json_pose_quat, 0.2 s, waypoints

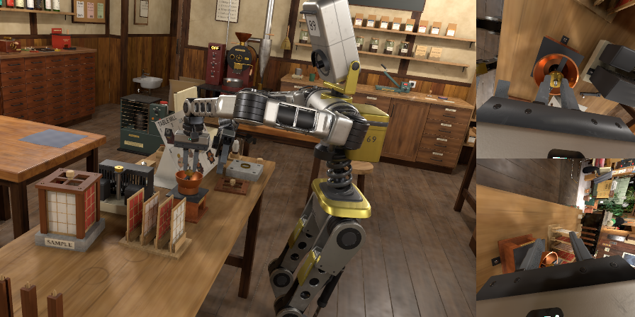R 397 29 187, 6 83 -55, -14 55 82, 52. L 504 39 174, 0 0 -100, 100 -8 0, 20. Base. Camera 422 1307 663, -6 -94 -33, -99 2 11
{"right": {"position": [0.397, 0.029, 0.187], "rotation": [0.058, -0.048, 0.879, 0.471], "gripper": 0.052}, "left": {"position": [0.504, 0.039, 0.174], "rotation": [0.002, -0.736, -0.677, -0.001], "gripper": 0.020}, "base": [0.000, 0.000, 0.000]}

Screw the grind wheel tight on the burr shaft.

{"right": {"position": [0.408, 0.041, 0.192], "rotation": [0.160, -0.114, 0.842, 0.502]}, "left": {"position": [0.504, 0.040, 0.174], "rotation": [0.002, -0.631, -0.776, -0.001], "gripper": 0.000}}
